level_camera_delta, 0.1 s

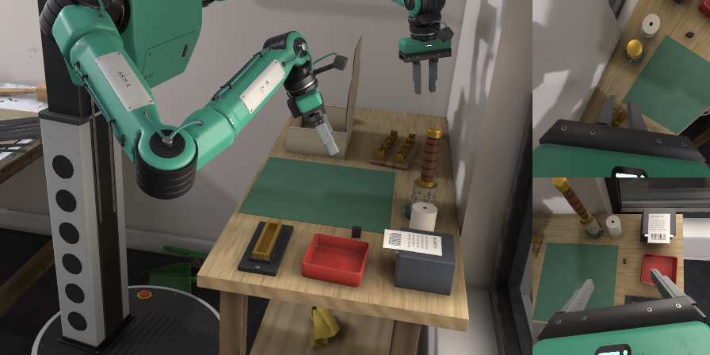R 155 482 1262, 49 87 1, 1 0 -100, 106. L 397 422 1470, 15 99 0, -98 15 -12, 24. Base. Camera 716, 2 42 91, 100 -4 0

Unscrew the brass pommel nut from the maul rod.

R500500501500500500500 L500501499500504500500
